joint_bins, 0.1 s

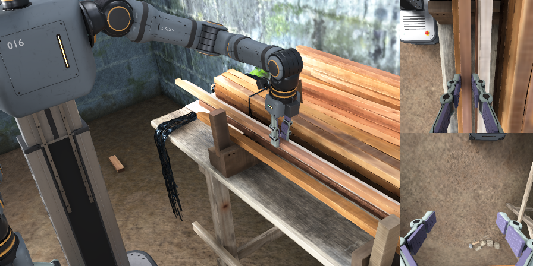R joints 55 0 59 0 -115 0, 640 -216 265, 0 0 -100, 0 100 0, 106. L joints 2 63 94 63 -103 3, 391 493 177, -17 0 -98, 0 100 0, 19. Torso joints 760. Camera 1232 -156 836, -78 38 -50, 51 85 -14

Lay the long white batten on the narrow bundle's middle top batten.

128 128 128 128 128 128 255 128 122 126 122 129 126 1 128
